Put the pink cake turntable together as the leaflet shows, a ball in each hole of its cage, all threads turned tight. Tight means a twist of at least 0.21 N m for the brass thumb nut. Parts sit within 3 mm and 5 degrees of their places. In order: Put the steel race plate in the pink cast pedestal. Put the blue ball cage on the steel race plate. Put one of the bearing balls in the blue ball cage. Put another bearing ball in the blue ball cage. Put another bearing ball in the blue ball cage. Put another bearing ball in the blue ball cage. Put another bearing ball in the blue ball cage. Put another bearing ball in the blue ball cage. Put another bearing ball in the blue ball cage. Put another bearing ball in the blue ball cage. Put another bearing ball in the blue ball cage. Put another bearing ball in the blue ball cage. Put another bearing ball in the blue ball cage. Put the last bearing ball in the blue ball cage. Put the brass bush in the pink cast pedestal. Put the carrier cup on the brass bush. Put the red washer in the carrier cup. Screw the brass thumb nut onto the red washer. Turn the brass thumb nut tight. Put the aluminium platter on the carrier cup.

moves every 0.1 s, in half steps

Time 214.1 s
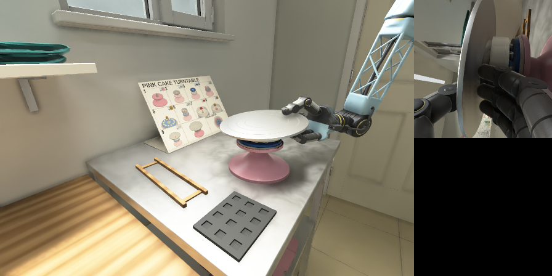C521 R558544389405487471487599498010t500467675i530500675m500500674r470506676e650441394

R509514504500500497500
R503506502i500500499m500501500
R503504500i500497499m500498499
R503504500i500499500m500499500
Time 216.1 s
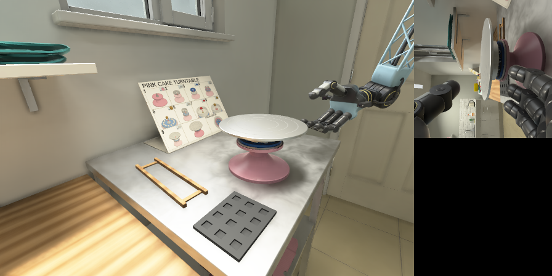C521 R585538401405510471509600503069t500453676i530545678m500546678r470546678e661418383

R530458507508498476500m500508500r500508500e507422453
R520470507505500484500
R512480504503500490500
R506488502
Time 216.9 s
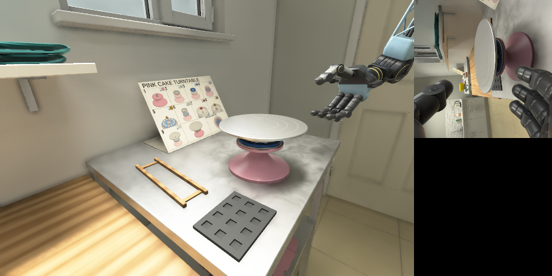C521 R592529402408528472526596508089t500443676i530555678m500555678r470555678e661404374

hold
hold
R500500500
hold
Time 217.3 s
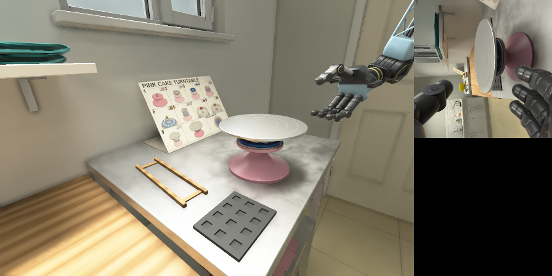C521 R592529402408528472526596508089t500443676i530555678m500555678r470555678e661404374

hold
hold
hold
hold
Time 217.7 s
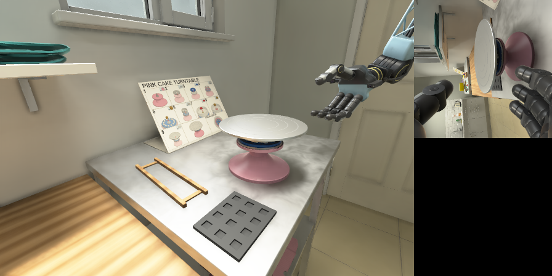C521 R592529403408528472526596508089t500443676i530555678m500555678r470555678e661404374

done
